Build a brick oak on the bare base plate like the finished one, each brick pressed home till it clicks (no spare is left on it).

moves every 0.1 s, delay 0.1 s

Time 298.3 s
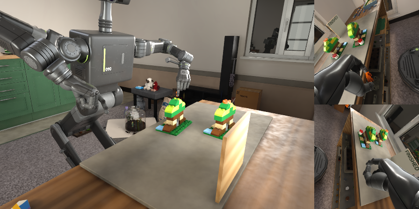C518 R444557405500600500594500533000t533578594i529610621m505541564r490537559l478538555e355476413 L532571531483599498504502600015t515474624i515432625m506455563r490457556l478458551e515512626

R506492494e502502498 L525483473500486513500
R503496497 L525485471500486513500
L524488469499486513500
L524491467498486512500
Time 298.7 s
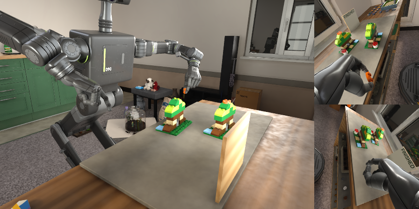C518 R445555404500600500595500531000t533578594i529610621m505541564r490537559l478538555e356476413 L542565520466594493484501599015t515474624i515432625m506455563r490457556l478458551e527513618

L522496467497486512500
L521499467496487513500
L520502467494487513500
L518505467494487513500
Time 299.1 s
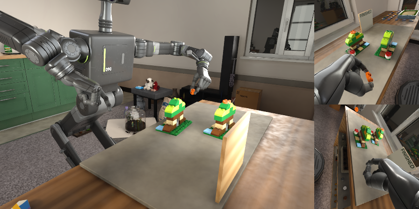C518 R445555404500600500595500531000t533578594i529610621m505541564r490537559l478538555e355476413 L550564505452586481466501594015t515474624i515432625m506455563r490457556l478458551e535516608

L516510470494487512500
L515514472494487512500e513507481
L513519477494488512500
L512523481495488511500
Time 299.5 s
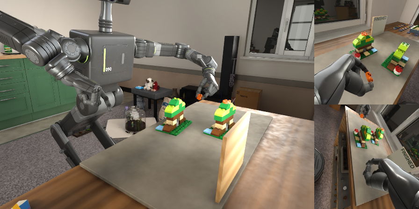C518 R445555404500600500595500531000t533578594i529610621m505541564r490537559l478538555e355476413 L556569493442574465450501586015t515474624i515432625m506455563r490457556l478458551e541519600

L509527486496490508500
L507528490496492506500
L505524494497495504500
L503517497498496502500
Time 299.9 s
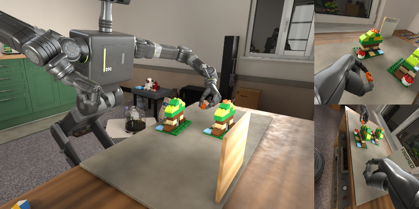C518 R446555404500600500595500531000t533578594i529610621m505541564r490537559l478538555e355476413 L559580488439566455440500580015t515474624i515432625m506455563r490457556l478458551e543525596

L501510498
L500504500499499500500
L500500500
hold
